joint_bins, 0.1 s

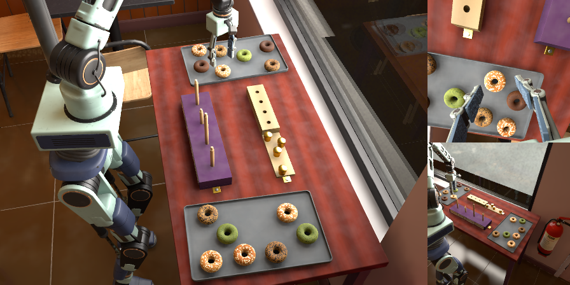R joints -55 44 -19 95 18 45 82, 424 351 98, 0 -1 -100, -80 -60 1, 70. Torso joints 436. Base. Camera 359 -908 1113, 2 64 -76, 100 -4 -1

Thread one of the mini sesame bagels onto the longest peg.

129 133 129 125 129 127 128 129 128 128 128 128
